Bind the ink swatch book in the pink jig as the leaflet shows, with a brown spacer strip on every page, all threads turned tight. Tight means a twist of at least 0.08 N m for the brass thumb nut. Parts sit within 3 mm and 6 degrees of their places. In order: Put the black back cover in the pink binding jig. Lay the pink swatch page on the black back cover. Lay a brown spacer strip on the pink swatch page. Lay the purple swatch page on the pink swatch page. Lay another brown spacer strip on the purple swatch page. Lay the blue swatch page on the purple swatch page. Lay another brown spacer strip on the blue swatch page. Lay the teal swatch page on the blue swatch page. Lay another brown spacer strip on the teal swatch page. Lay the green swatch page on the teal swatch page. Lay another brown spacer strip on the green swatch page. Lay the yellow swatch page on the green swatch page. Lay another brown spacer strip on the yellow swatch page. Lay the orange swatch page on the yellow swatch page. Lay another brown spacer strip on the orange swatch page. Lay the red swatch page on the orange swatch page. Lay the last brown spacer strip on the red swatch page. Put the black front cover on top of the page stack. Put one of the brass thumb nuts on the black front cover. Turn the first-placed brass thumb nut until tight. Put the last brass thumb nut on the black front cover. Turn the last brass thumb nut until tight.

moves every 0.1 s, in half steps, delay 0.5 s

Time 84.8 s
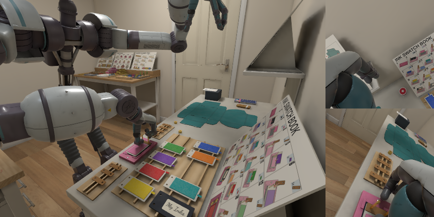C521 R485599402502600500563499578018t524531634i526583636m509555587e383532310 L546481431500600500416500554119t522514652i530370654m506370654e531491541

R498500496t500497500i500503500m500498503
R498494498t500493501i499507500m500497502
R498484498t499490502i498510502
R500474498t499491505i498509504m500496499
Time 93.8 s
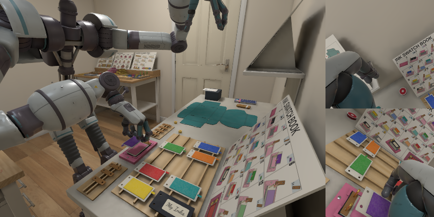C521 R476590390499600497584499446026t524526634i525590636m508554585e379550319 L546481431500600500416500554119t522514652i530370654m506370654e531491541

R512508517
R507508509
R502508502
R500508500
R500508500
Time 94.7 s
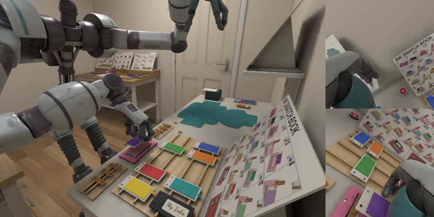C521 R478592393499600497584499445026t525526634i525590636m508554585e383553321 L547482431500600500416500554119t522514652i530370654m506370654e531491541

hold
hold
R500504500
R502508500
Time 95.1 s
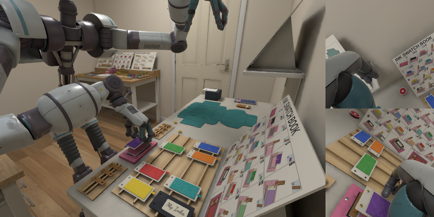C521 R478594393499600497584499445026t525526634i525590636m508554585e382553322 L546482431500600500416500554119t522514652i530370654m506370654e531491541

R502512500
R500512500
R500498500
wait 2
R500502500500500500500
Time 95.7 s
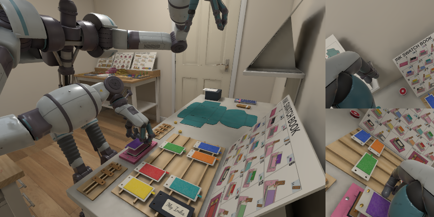C521 R478595393499600497584499445026t525526634i525590636m508554585e382553322 L546481431500600500416500554119t522514652i530370654m506370654e531491541

R500500500
hold
hold
hold
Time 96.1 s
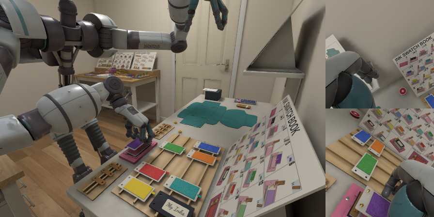C521 R478594393499600497584499445026t525526634i525590636m508554585e382554322 L546482431500600500416500554119t522514652i530370654m506370654e531491541

hold
hold
R502502502
R500502502
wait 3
Rt500504499
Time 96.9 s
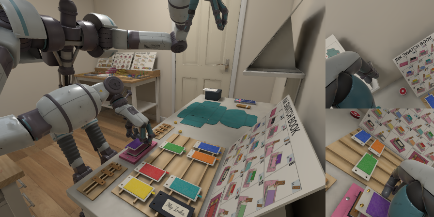C521 R478594393499600497584499445026t525526634i525590636m508554585e382554322 L546481431500600500416500554119t522514652i530370654m506370654e531491541

hold
hold
R500502500
R500508500500502500500
R500512500
R500500500500500500500
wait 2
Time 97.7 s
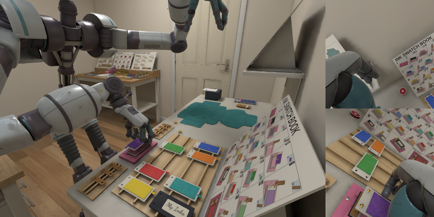C521 R478595393499600497584499445026t525526634i525590636m508554585e382554322 L546481431500600500416500554119t522514652i530370654m506370654e531491541

hold
hold
hold
hold
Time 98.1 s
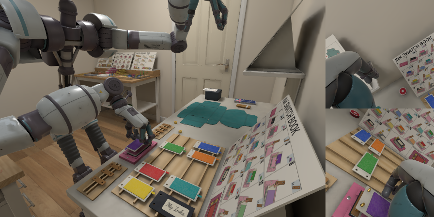C521 R478595393499600498583499445026t525526633i525591636m508554585e381555322 L546482431500600500416500554119t522514652i530370654m506370654e531491541

R500500498498500500500
hold
R502500500
hold
R502500502
R500500502
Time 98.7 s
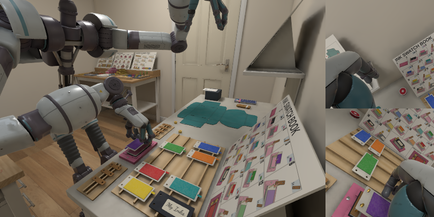C521 R478595393499600497583499445026t525526634i525591636m509554585e381554322 L546481431500600500416500554119t522514652i530370654m506370654e531491541

hold
R498500500
hold
hold
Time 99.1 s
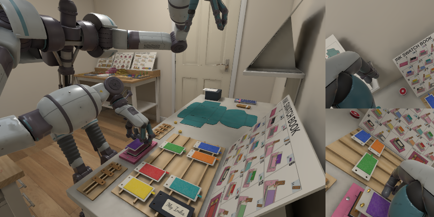C521 R478595393499600496583499445026t525526634i525591636m509554585e382554322 L546481431500600500416500554119t522514652i530370654m506370654e531491541

hold
R502500500
hold
R500500500
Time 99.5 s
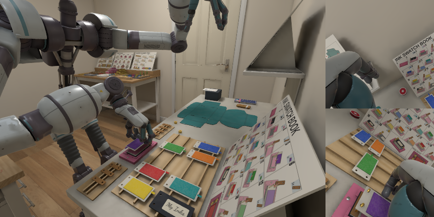C521 R478595393499600496583499445026t525526634i525591636m509554585e382555323 L546482431500600500416500554119t522514652i530370654m506370654e531491541

hold
R500502500t499504499i501495498
R500504500
R500508498
R500510498
R500512500
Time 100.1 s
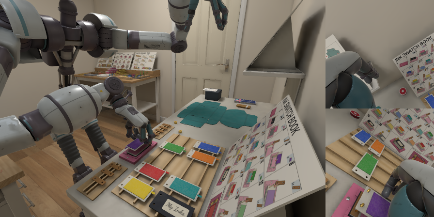C521 R478595393499600496583499445026t525526634i525591636m508554585e382555323 L546481431500600500416500554119t522514652i530370654m506370654e531491541

R500512500
R500512500
R498510500
R498510500
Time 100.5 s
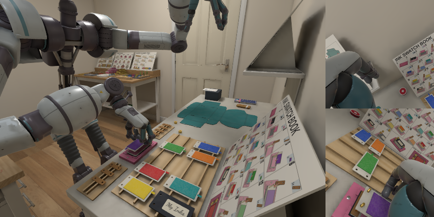C521 R478596393499600496583499445026t524526634i525591636m509554585e381555323 L546481431500600500416500554119t522514652i530370654m506370654e531491541

R500512500
R500510500
R500506500
hold
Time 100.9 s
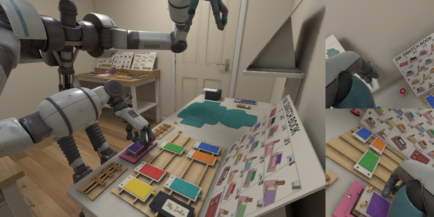C521 R478598393499600496583499445026t524526634i525591636m508554585e381556323 L546481431500600500416500554119t522514652i530370654m506370654e531491541

hold
hold
Rt500502500i501497499
Rt500501500i500499500
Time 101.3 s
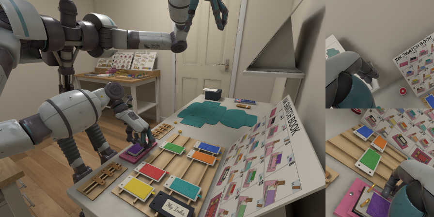C521 R478600393499600496583499445026t524526634i525591636m508554585e380556323 L546482431500600500416500554119t522514652i530370654m506370654e531491541

Rt500499500i500501500
hold
Rt500498500i500502500
Rt500498500i500502500
Rt499495505i498504505
Ri499504505
Rt498495504
Rt498499501m500500504
R500498500t499501500i500499499m500500506
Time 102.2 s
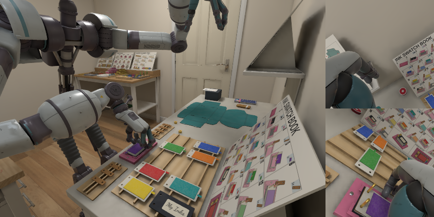C521 R478601393499600496583499445028t524525634i525592636m508554585e380556323 L546481431500600500416500554119t522514652i530370654m506370654e531491541

R500494500t501501500m500500506
R500486500t501501500m500500504
R500478500e509488493
R498468498502492502500
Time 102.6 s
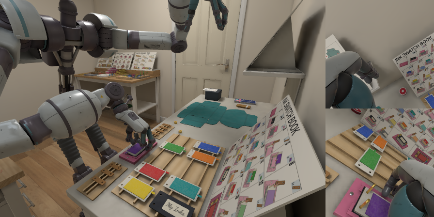C521 R478601393499600496583499445035t523520638i524596640m509554585e380556323 L546482431500600500416500554119t522514652i530370654m506370654e531491541

R493454491502474502500m500500501
R486446475500458500500
R471452455502446500500
R460468438504440502500e386392429
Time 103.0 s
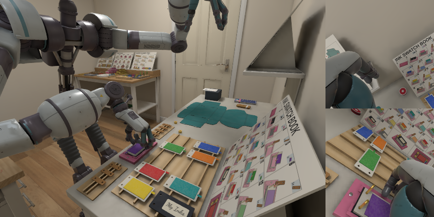C521 R478599393499600496583499445034t523520639i524595640m508554591e380556323 L546482431500600500416500554119t522514652i530370654m506370654e531491541

R455484426504438502500e371386438
R452494424504438500500e373390454
R452500424506438499500
R455500426506440499500
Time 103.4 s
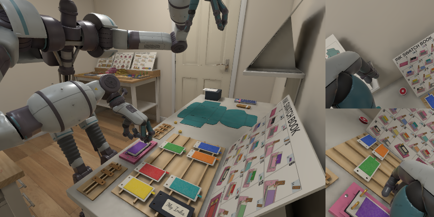C521 R477590391499600496591499459033t523521639i524595640m508554593e377548317 L547482431500600500416500554119t522514652i530370654m506370654e531491541

R459498428504444500500
R461498431504448500500e445430495
R463504435504450502500e459444496
R466508437504452502500e472462499
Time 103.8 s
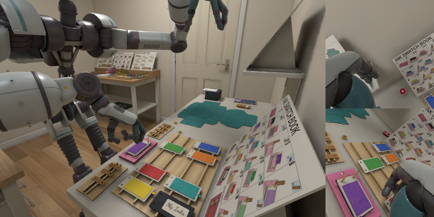C521 R468586377499600496600501503033t523521639i524595640m508554593e353526305 L546481431500600499416500554119t522514652i530370654m506370654e531491541

R468518445504452502500
R475528454502454500500
R481540468502458502500
R490540481502468502500
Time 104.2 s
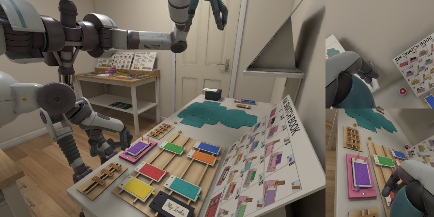C521 R458586363500600497590501543033t523521639i524595640m508554593e336509302 L546481431500600500416500554119t522514652i530370654m506370654e531491541

R497530492500478502500
hold
hold
hold
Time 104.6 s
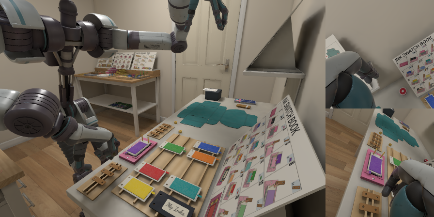C521 R452589352501600499570500571033t523521639i524595640m508554593e331505302 L546481431500600500416500554119t522514652i530370654m506370654e531491541

hold
R502504498t501503495i501497496
R506508495502500500500t501505495i501495496
R506510495
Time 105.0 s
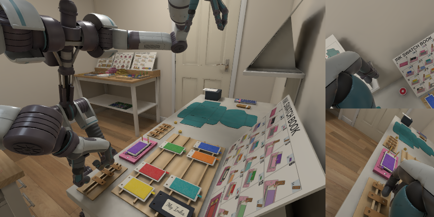C521 R451596349500600500557500582033t523521639i524595640m508554593e335508302 L547482431500600500416500554119t522514652i530370654m506370654e531491541

R504510496t500503499i500496499
R500508498t500502499i500496499
R500508500i501495500
R500508500t501502500i501495500
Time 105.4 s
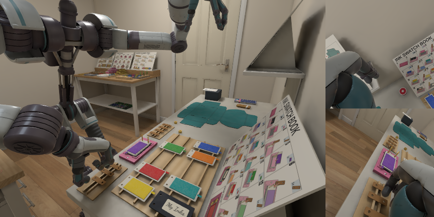C521 R450596349500600499557500582032t523521638i524594639m508554593e335508302 L546481431500600500416500554119t522514652i530370654m506370654e531491541

R500510500t500504500i500495500
R500508500t500504500i500495500
R500508502t500504500i501495500
R500508500t500503500i501495500
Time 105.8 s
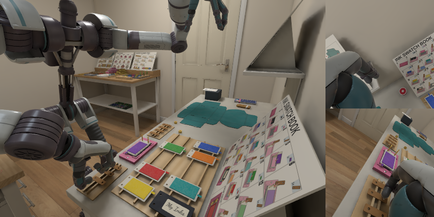C521 R451598348500600500557500582025t524526634i525589635m508554593e336509302 L547482431500600500416500554119t522514652i530370654m506370654e531491541

R500508500t500503500i501495500
R500508500t500504500i500495500
R500508500t500504500i500495500
R500506500t500504500i500495500
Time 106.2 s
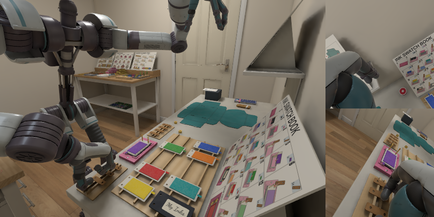C521 R451600348500600500557500582018t524530633i526583635m508554593e336509302 L546482431500600500416500554119t522514652i530370654m506370654e531491541

R500504500t500504500i501495500
R500504500t500504500i501495500
Rt500504500i501495500
R500500500t500504500i501495500
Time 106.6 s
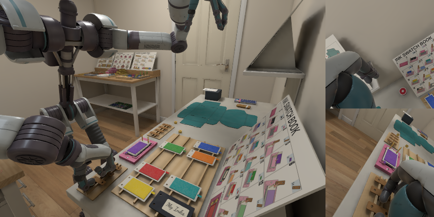C521 R451601349500600500557500582011t524534633i527576635m508554593e336510302 L546481431500600500416500554119t522514652i530370654m506370654e531491541

R500500500t500501499i500498499
R500498500t500504498i500497497m500500497
R500496500t501506497i501495496m500499496
R500490500t501506497i501495497
